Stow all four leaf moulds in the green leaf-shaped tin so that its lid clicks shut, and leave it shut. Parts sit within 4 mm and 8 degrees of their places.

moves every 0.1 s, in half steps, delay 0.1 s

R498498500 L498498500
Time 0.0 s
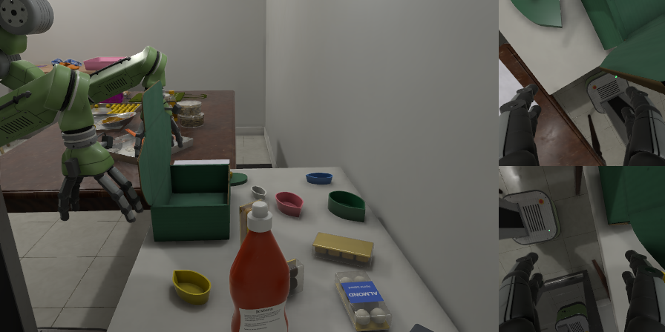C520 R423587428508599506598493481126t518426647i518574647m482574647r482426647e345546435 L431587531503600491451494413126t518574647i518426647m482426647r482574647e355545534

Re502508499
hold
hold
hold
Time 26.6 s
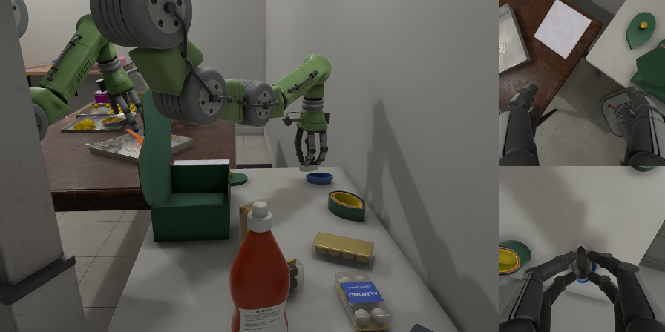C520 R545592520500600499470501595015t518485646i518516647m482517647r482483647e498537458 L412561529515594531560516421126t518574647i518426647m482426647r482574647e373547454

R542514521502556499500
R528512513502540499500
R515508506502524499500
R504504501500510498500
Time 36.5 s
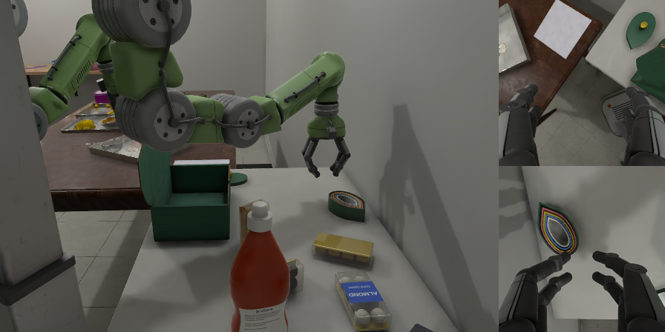C520 R547588490504600500400504503032t518476646i518524646m482524646r482476646e491542437 L412561529515594531560516421126t518574647i518426647m482426647r482574647e373546454

R421500563503562495500
R421498563505562495500
R421498563505562495500
R421498563505560495500e473504535
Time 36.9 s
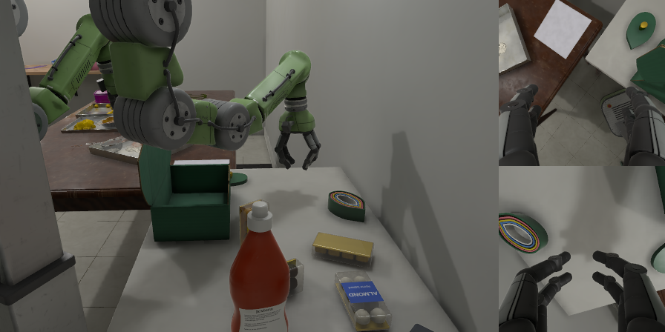C520 R531588503508600499411508545032t518476646i518524646m482524646r482476646e484545442 L412561529515594531560516421126t518574647i518426647m482426647r482574647e373546454

R421498563507560496500e473500535
R421500563507560496500
R421500561507562496500
R422502557510562494500
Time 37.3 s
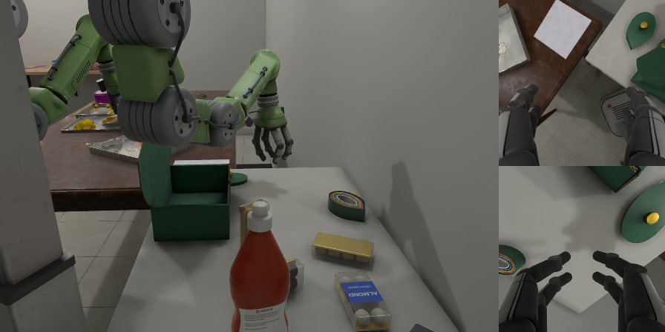C520 R515588516512599499439508579032t518476646i518524646m482524646r482476646e478546449 L412561529515594531560516421126t518574647i518426647m482426647r482574647e373547454

R421514545510560494500
R420528532510560494500
R423540519509558496500
R432544508509552496500
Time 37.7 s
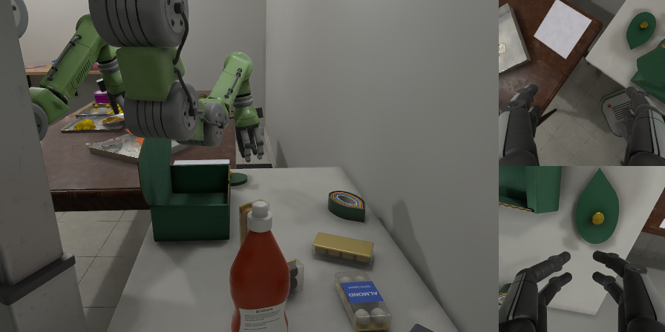C520 R498591527516599498478505597032t518476646i518524646m482524646r482476646e471549455 L412561529515594531560516421126t518574647i518426647m482426647r482574647e373547454

R451536500509538498500
R471520499506522499500
R488508499
hold
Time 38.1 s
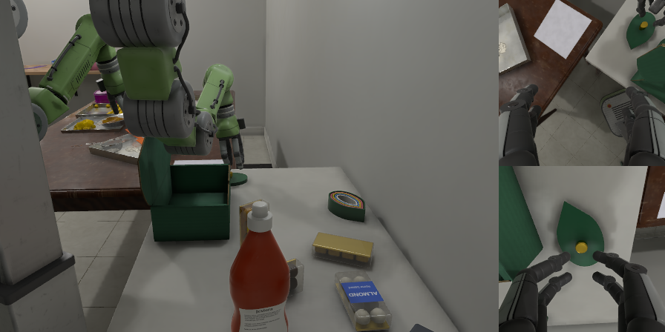C520 R488599528517598499507500600032t518476646i518524646m482524646r482476646e466553454 L412561529515594531560516421126t518574647i518426647m482426647r482574647e373547454

R500500498500500500500
hold
hold
R499504498
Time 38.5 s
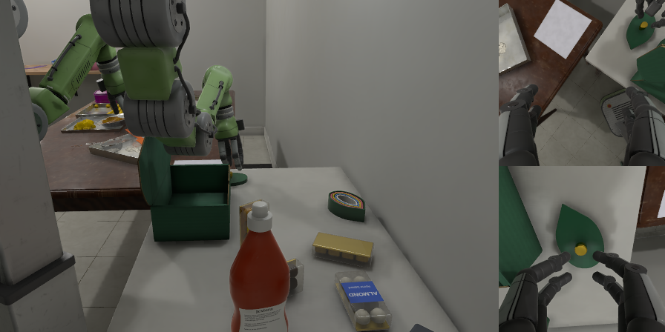C520 R487599528517598499507500600032t518476646i518524646m482524646r482476646e466553454 L412561529515594531560516421126t518574647i518426647m482426647r482574647e373547454

R500510498t500502500i500498500m500497500r500503500
R501520496t500508500i500492500m500492500r500508500
R501528496t500506500i500494500m500494500r500505500
R501528496t500505499i500493498m500493498r500507498
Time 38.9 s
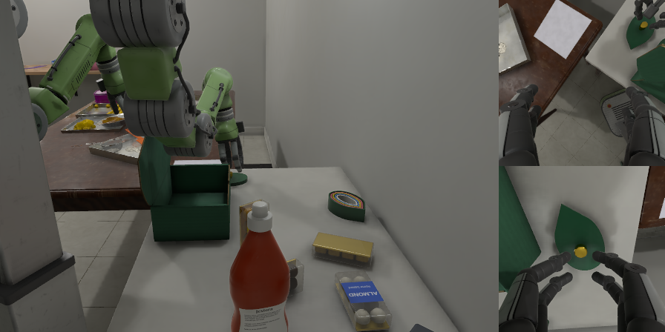C520 R487601528517598499507500600028t518478646i518522646m482522647r482478647e466554454 L412561529515594531560516421126t518574647i518426647m482426647r482574647e373547454

R500518498t500501500i500499500m500498500r500502500
R501510496t500499500i500496500m500496500r500504500
Ri500502501
Rt500501500i500499500m500499500r500501500
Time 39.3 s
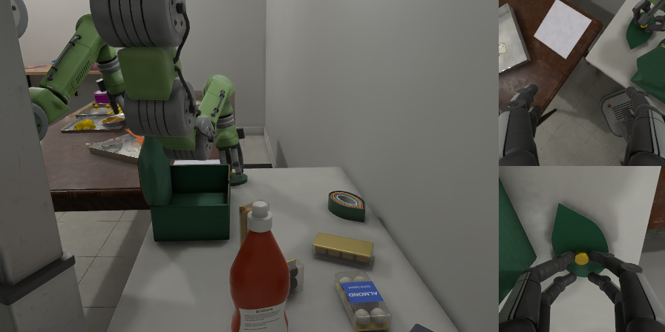C520 R487606528517598499507500600020t518482646i518518646m482517646r482483646e466556453 L412561529515594531560516421126t518574647i518426647m482426647r482574647e373547454

R500498498t500508498i500491497m500492497r500508497
R500492498t500514495i500481493m500484493r500516493
R502482499t500516493i500477490m500480490r500520490
R512464503500490500500m500486493r500514493
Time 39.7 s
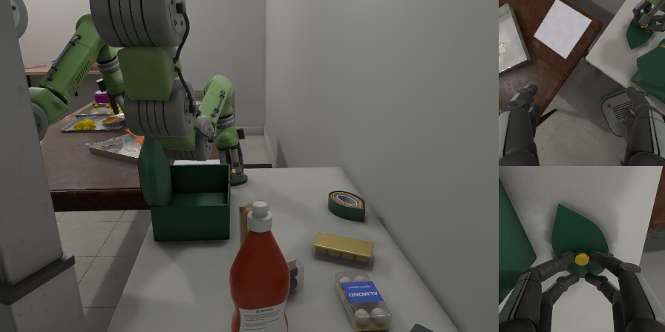C520 R487606528517598499507500600017t518484646i518517646m482509644r482491644e466556453 L412561529515594531560516421126t518574647i518426647m482426647r482574647e373547454

R525448508500478500500t500516493i500477490m500488494r500513494
R546440513500464500500t500516494r500512495
R564444517500452500500
R580460511500446500500
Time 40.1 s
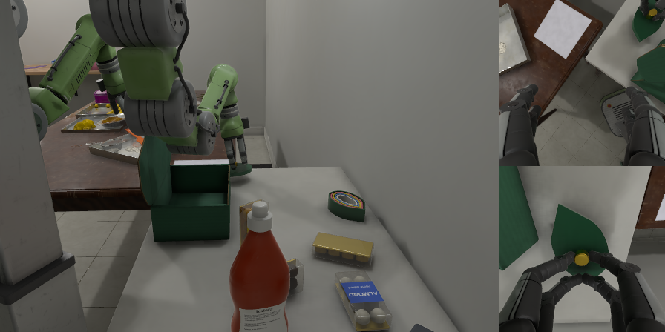C520 R493597530517598501493500600016t518484646i518516646m482506642r482495642e468552455 L412561529515594531560516421126t518574647i518426647m482426647r482574647e373547454

R585480498500442500500
R585492471500442498500
R579496447500442498500
R575496430500442500500
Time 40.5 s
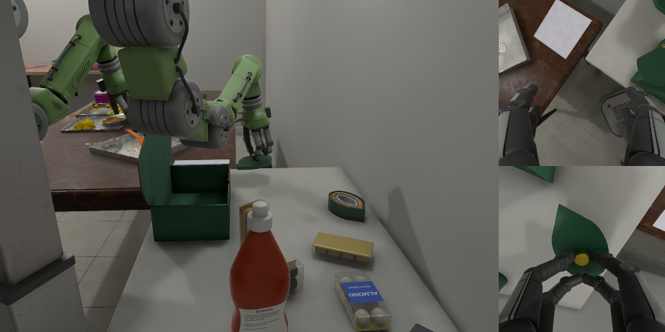C520 R510592530516598508454500589016t518484646i518516646m482506642r482495643e476550454 L412562529515594530560516421126t518574647i518426647m482426647r482574647e373547454

R576496426500442500500
R576498424500442500500
R576498426499442498500
R576500426499442498500
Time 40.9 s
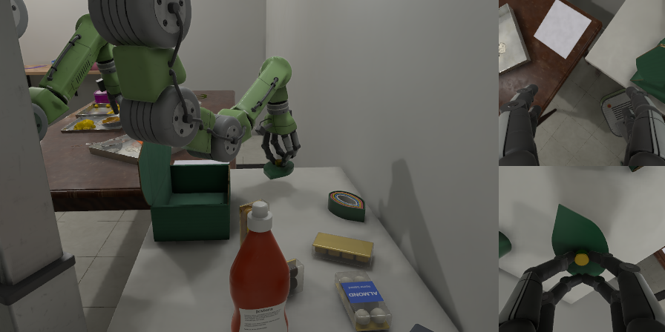C520 R525591516511598514422499563016t518484646i518516646m482506642r482495643e481553443 L412561529515594531560516421126t518574647i518426647m482426647r482574647e373547454

R575500428498442500500
R574498425498442500500
R574496425500442500500
R568498430500444500500
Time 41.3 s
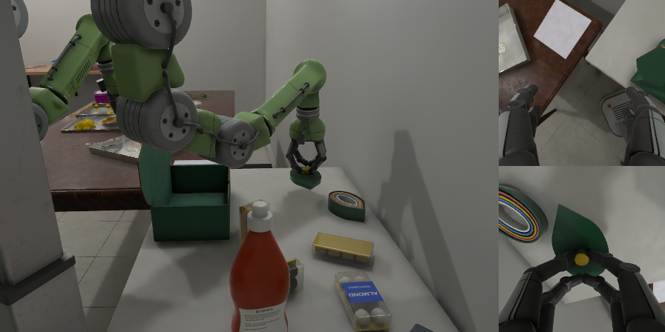C520 R541591501505598517403500526016t518484646i518516646m482506642r482495643e488552436 L412561529515594530560516421126t518574647i518426647m482426647r482574647e373547454

R562496439500450498500e537472484 Le501502502
R546498454499462498500
R527498472499478498500
R510498486498490500500
